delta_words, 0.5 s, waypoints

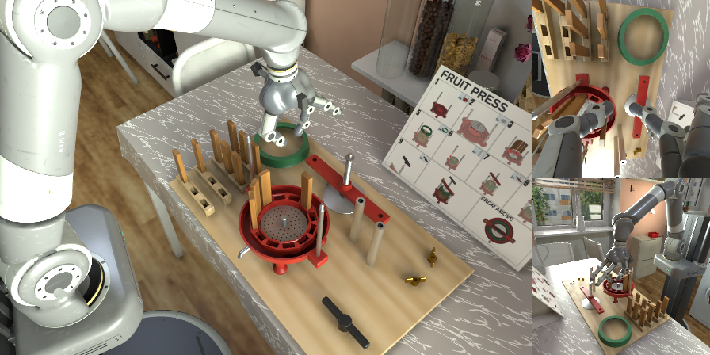R 22 678 708, 7 100 5, 79 -9 60, 26, tips 0 -26 176, 30 120 161, 0 24 178, -30 119 161. Camera 899, -4 76 65, 100 5 0

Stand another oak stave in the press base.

R left 114 down 45 away 22 tipaway 0 open 1t500500500i500504497m500500500r500505496
